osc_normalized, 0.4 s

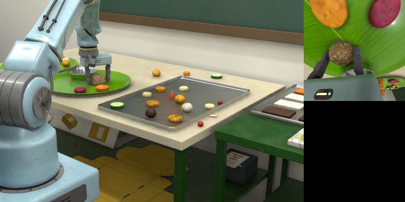R 571 341 24, 0 0 -100, -92 40 0, 62. Camera -417 -755 435, 73 60 -32, 63 -77 0

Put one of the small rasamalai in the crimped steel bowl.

[0.006, -0.085, 0.252, 0.000, 0.000, 0.000, -0.71]
